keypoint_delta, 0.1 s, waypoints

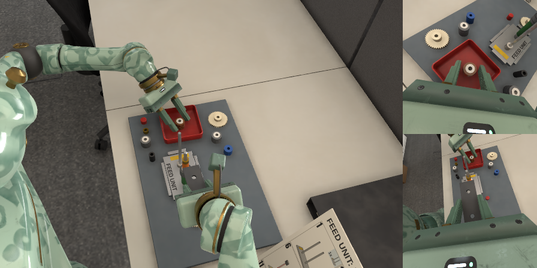R 14 669 344, -19 71 68, 96 0 27, 35. L -35 830 634, 55 70 -45, -63 0 -77, 41. Camera 866, 3 81 58, 100 -3 0

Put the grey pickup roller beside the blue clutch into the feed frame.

R500500499534500511467500491 L500480500500500500500500500
